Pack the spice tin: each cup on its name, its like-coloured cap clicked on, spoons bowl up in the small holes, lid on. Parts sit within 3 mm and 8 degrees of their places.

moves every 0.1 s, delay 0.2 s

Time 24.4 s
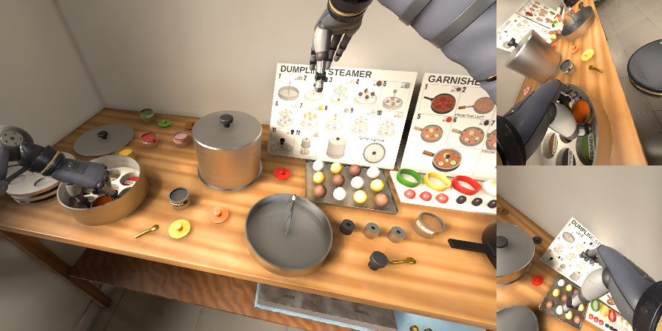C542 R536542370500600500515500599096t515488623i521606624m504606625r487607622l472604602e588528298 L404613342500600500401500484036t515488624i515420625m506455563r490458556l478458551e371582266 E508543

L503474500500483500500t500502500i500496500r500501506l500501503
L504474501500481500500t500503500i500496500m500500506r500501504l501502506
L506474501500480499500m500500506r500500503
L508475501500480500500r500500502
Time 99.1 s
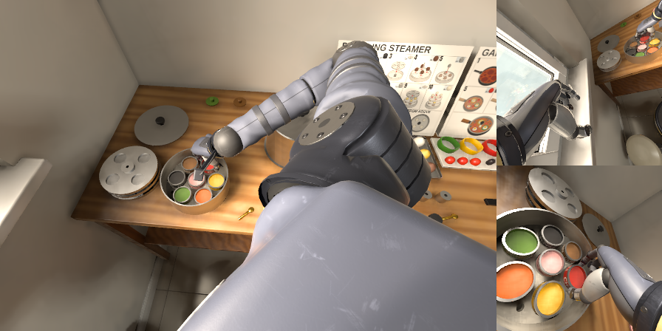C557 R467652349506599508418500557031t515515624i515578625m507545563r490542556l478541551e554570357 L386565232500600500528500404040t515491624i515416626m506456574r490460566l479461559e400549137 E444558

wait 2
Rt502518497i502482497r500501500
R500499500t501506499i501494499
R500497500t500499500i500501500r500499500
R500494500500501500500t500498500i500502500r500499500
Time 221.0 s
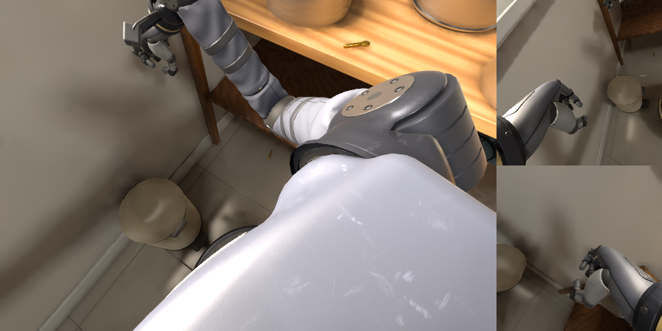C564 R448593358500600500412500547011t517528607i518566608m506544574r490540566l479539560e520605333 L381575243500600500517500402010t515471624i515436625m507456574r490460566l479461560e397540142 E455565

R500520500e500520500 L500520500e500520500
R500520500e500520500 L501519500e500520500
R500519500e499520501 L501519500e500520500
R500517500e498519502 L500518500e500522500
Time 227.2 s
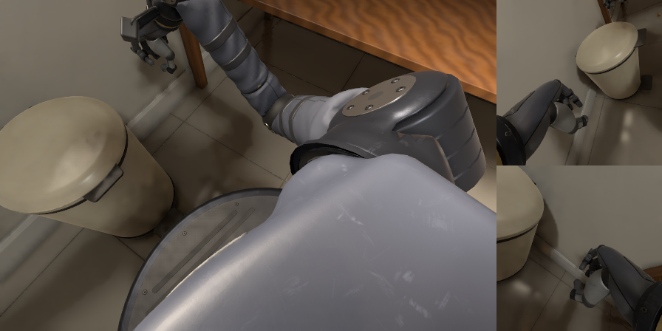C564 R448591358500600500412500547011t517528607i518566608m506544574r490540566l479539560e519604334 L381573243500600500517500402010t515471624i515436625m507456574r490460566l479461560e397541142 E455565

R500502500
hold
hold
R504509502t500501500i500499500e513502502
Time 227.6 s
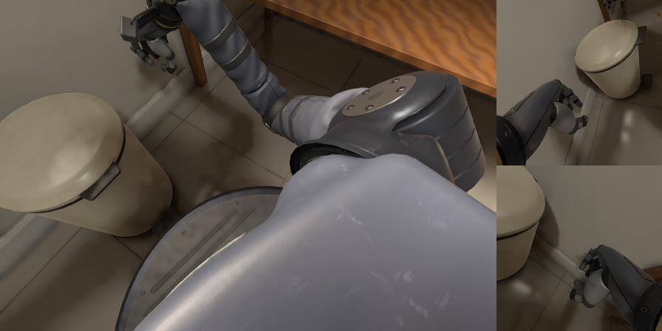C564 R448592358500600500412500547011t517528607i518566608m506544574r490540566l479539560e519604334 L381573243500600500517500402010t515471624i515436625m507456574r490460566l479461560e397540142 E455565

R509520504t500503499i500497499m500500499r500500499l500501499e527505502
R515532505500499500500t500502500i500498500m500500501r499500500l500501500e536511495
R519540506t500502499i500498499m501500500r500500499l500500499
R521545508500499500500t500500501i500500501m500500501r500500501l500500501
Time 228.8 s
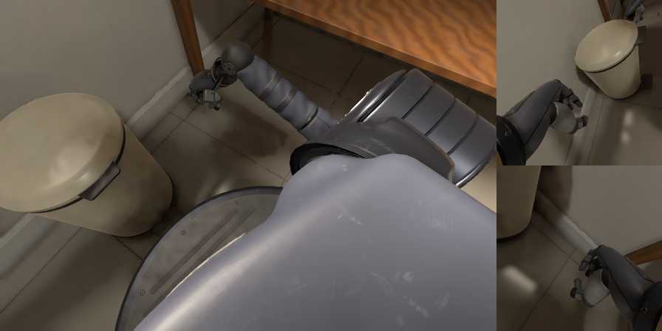C564 R471639366500600500410500544008t518531607i518563608m506543574r490540566l479539560e557614317 L381573243500600500517500402010t515471624i515436625m507456574r490460566l479461560e397540142 E455565

R531537518500499500500
R534531521
R537526524500499500500
R539520527
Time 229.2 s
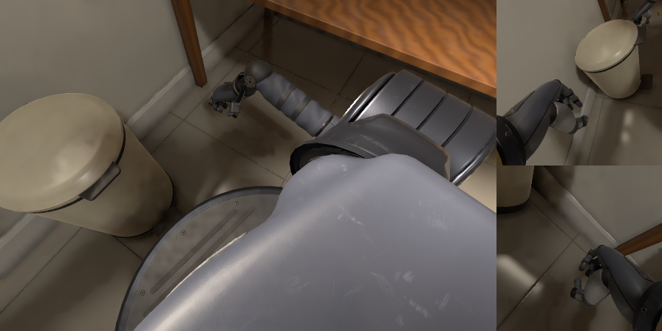C564 R484655374500600500410500543008t518531607i518563608m506543575r490540566l479539560e566613313 L381573243500600500517500402010t515471624i515436625m507456574r490460566l479461560e397540142 E455565

R540515528501499500500
R539510529501499500500e511490507
R537506528500499500500e507491508
R529503522
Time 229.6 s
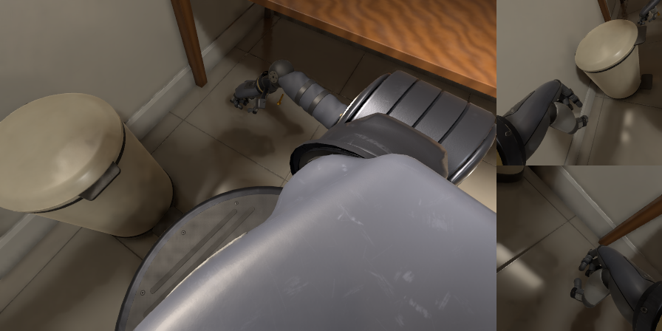C564 R501662386500600500409500541008t518531607i518563608m506543575r490540566l479539560e573608316 L381573243500600500517500402010t515471624i515436625m507456574r490460566l479461560e397540142 E455565

R520502515
R510501508
hold
hold
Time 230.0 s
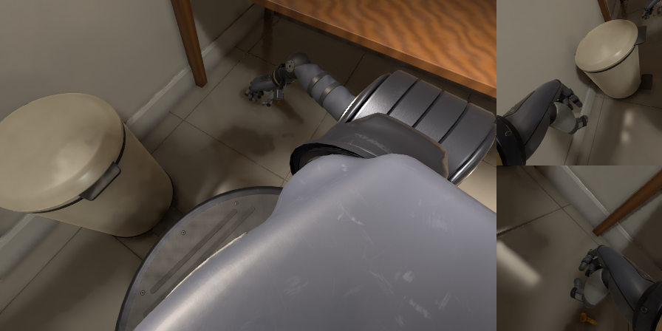C564 R511663393500600500409500541008t518530607i518563608m506543575r490540566l479539560e574606318 L381574243500600500517500402010t515471624i515436625m507456574r490460566l479461560e397540142 E455565

hold
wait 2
R499501500
hold
hold
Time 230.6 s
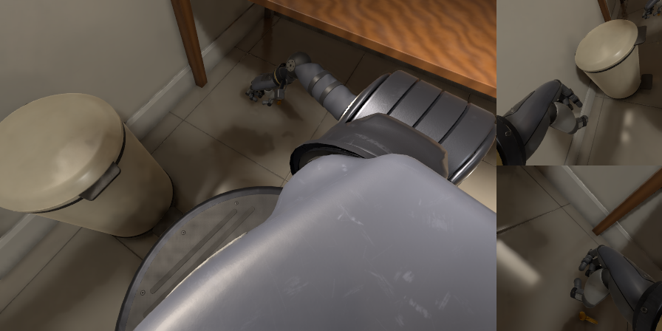C564 R510663393500600500409500541008t518530607i518563608m506543575r490540566l479539560e574606318 L381574243500600500517500402010t515471624i515436625m507456574r490460566l479461560e397540142 E455565

hold
R507500505
R515501512
R524503519
R531504524
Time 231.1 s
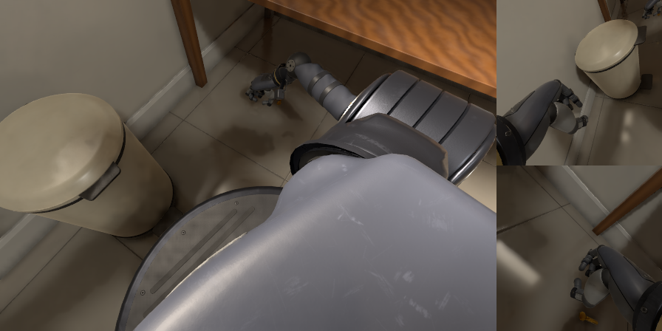C564 R512663394500600500409500541008t518530607i518563608m506543575r490540566l479539560e574605319 L381574243500600500517500402010t515471624i515436625m507456574r490460566l479461560e397540142 E455565

R535504526
R533503526
R526503520
R518502513
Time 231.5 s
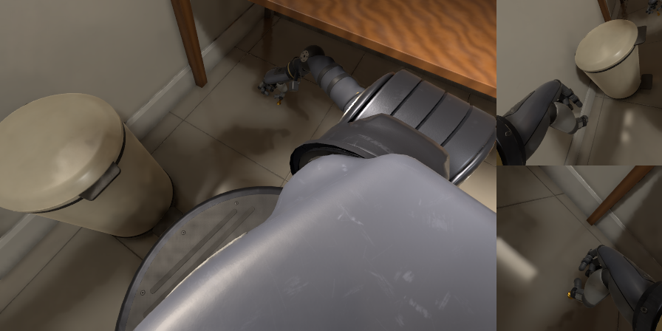C564 R526665404500600500409500541008t518530607i518563608m506543575r490540566l479539560e573602325 L381574243500600500517500402010t515471624i515436625m507456574r490460566l479461560e397540142 E455565

R509501507
hold
hold
hold
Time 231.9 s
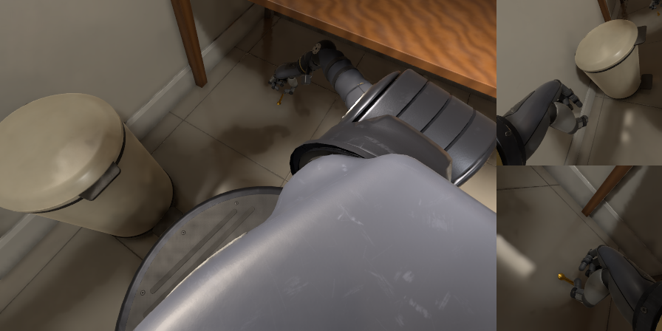C564 R532665409499600500409500541008t518530607i518563608m506543575r490540566l479539560e572600328 L381574243500600500517500402010t515471624i515436625m507456574r490460566l479461560e397540142 E455565

R502507500
R503515501
R502519501
R501519500
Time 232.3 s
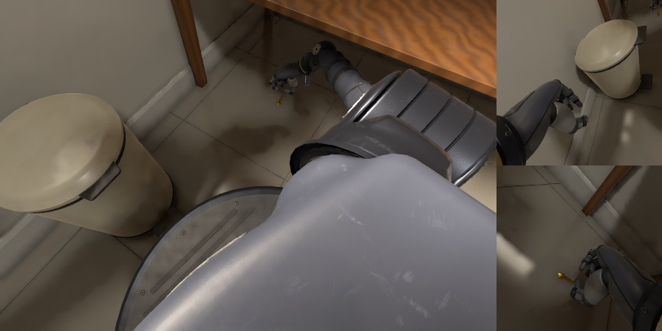C564 R533669409500600500409500541008t518530607i518563608m506543575r490540566l479539560e571601328 L381574243500600500517500402010t515471624i515436625m507456574r490460566l479461560e397540142 E455565

R500516499
R500511500
R500505501
R500502500
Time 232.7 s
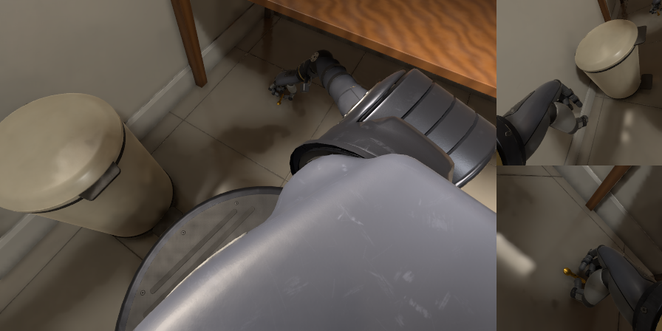C564 R533675409500600500409500541008t518530607i518563608m506543575r490540566l479539560e567602329 L381574243500600500517500402010t515471624i515436625m507456574r490460566l479461560e397540142 E455565

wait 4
R501500501
hold
hold
R500499500
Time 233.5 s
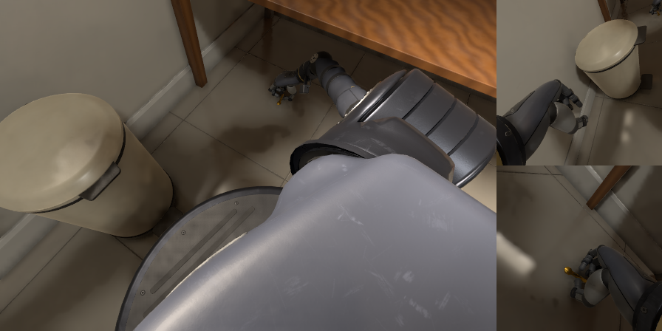C564 R533676410500600500409500541008t518530607i518563608m506543575r490540566l479539560e566602329 L381574243500600500517500402010t515471624i515436625m507456574r490460566l479461560e397540142 E455565

hold
R500500500
R499502499
R499504498
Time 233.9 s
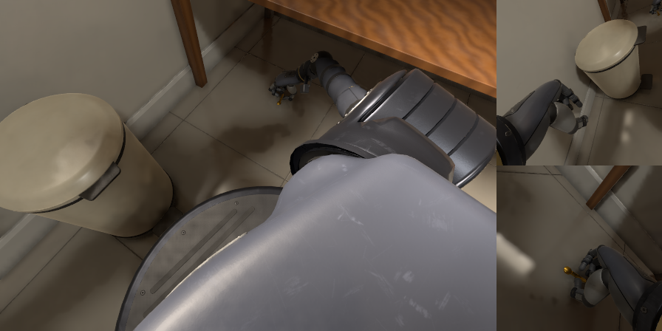C564 R533676410500600500409500541008t518530607i518563608m506543575r490540566l479539560e566602329 L381574243500600500517500402010t515471624i515436625m507456574r490460566l479461560e397540142 E455565

R499504499
R500503500
R500502500
hold
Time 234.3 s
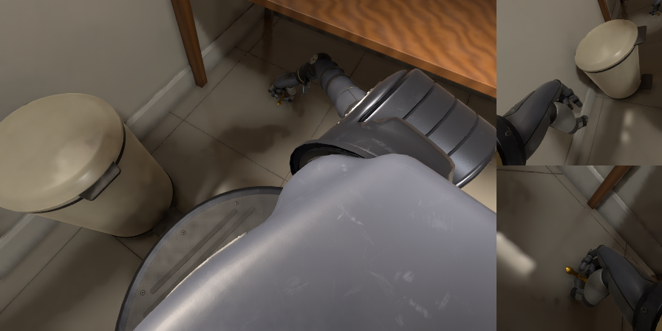C564 R533677409500600500409500541008t518530607i518563608m506543575r490540566l479539560e566603329 L381574243500600500517500402010t515471624i515436625m507456574r490460566l479461560e397540142 E455565

hold
hold
R500500500
R500501500500501499500
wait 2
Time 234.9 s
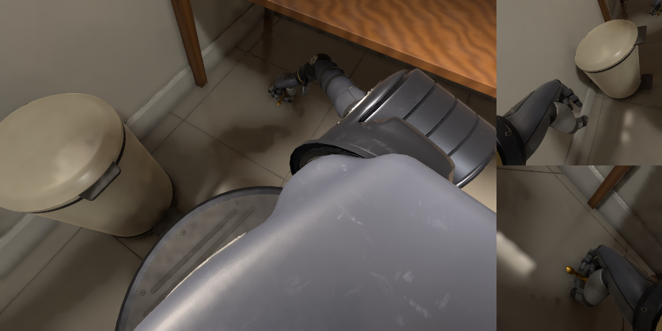C564 R533677409500600500409500541008t518530607i518563608m506543575r490540566l479539560e565603329 L381574243500600500517500402010t515471624i515436625m507456574r490460566l479461560e397540142 E455565

R500501500
hold
hold
hold
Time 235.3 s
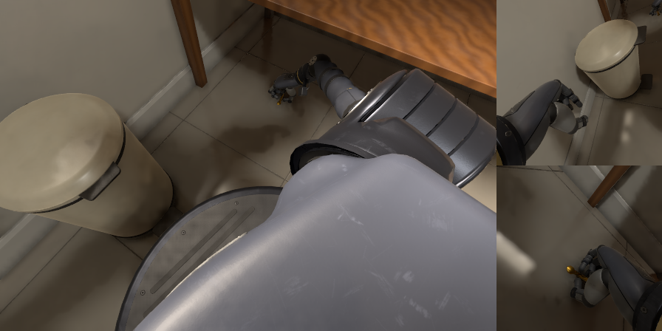C564 R533678409501600500409501542008t518530607i518563608m506543575r490540566l479539560e565603329 L381574243500600500517500402010t515471624i515436625m507456574r490460566l479461560e397540142 E455565

R500502501t500505500i500495500
R499504501500499501500
hold
Ri501495501
hold
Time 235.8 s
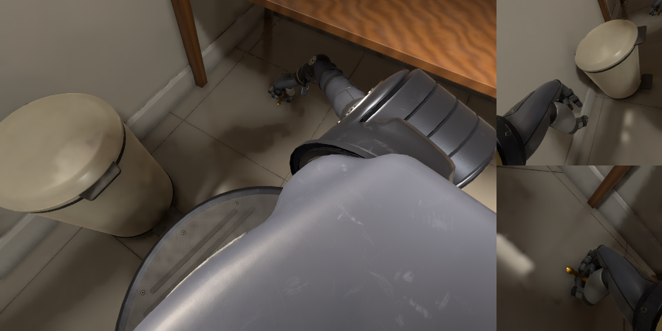C564 R532678410499600500409499541002t518534606i518560608m506543574r490540566l479539560e564603330 L381574243500600500517500402010t515471624i515436625m507456574r490460566l479461560e397540142 E455565

Rt500502500i501495500
R502504498t500502500i500495500
Rt500502500i500495500
Rt500500499i500498499m500500499l500500499
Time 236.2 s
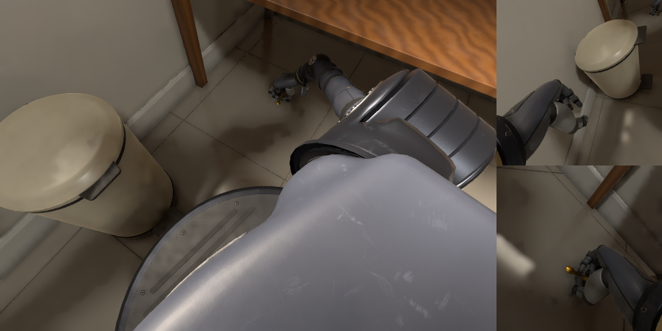C564 R532678410499600501409499541000t518536607i519557608m506543575r490540566l479539560e564603330 L381574243500600500517500402010t515471624i515436625m507456574r490460566l479461560e397540142 E455565

Rt501502497i501496497m500500497r500500497l500500497
Rt501504497i501495497l501500497
Ri501496498m500500497r500500497
Ri501495498m500500497r500500497l501501497
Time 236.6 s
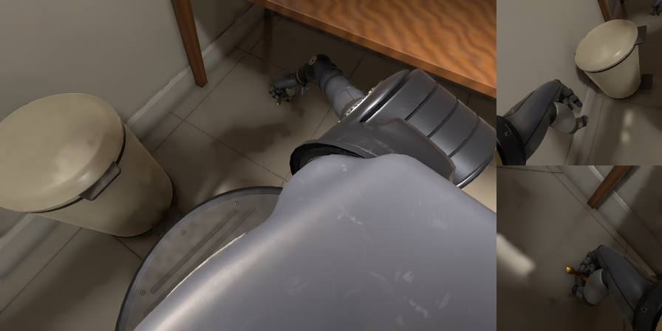C564 R532678410499600500409499541000t518536606i519555607m506543573r490540565l478539558e564603330 L381574243500600500517500402010t515471624i515436625m507456574r490460566l479461560e397540142 E455565

Rm500500497
Rm500500497r500500497
Rm500500497r500500497l500500498
R501499499
R501495499t500504498m500500497r500501497l500500498
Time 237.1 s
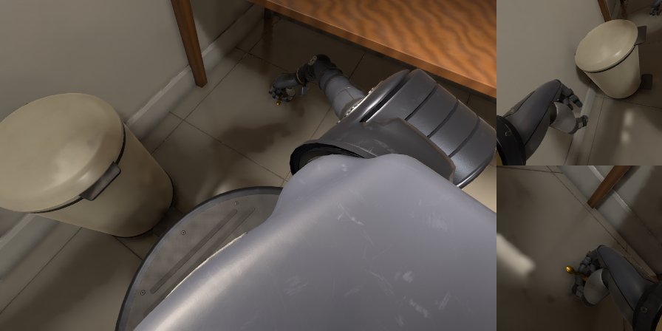C564 R532678410499600500409499541000t518537606i519555607m506543568r490540560l479540555e564603330 L381574243500600500517500402010t515471624i515436625m507456574r490460566l479461560e397540142 E455565

R500492500
R500490500m500500497l500501498
R499490500 L500500499
R499489500m500501498r499501499
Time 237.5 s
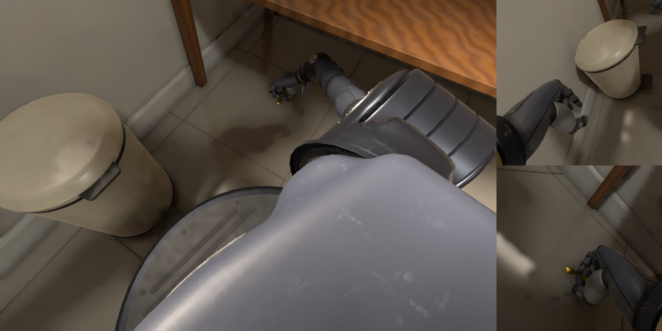C564 R533676410500600500409500541000t518537606i519555607m506543565r490541558l479540553e566602329 L381574243500600500517500402010t515471624i515436625m507456574r490460566l479461560e397540142 E455565

R500489500
R500489500
R500488500m500501500r500502499l500501499
R501489500 L500500501
